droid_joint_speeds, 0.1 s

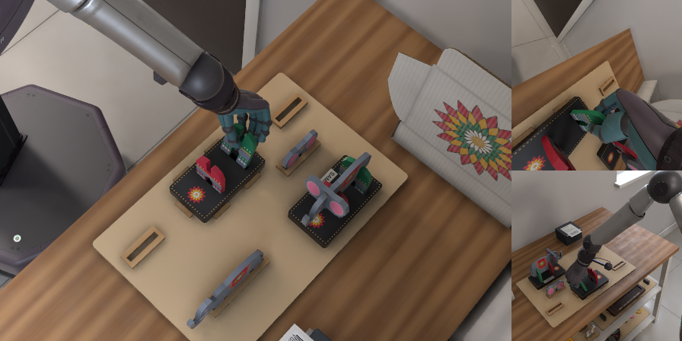R joints 18 48 19 93 10 22 -102, 608 -12 82, 26 -38 -89, 23 92 -32, 6, tips 15 36 125, 21 57 125, 4 56 125, -13 53 122, -28 53 109. Torso joints 714. Camera 783 -616 1318, -9 41 -91, 94 33 5

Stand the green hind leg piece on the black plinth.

[-0.03, 0.01, -0.02, 0.02, -0.02, -0.09, 0.00, 1.00, 0.000, 0.000, 0.000, 0.000, 0.000, 0.000, 0.000, 0.000, 0.000, 0.000, 0.000, 0.000, 0.000, 0.000, 0.000, 0.000]
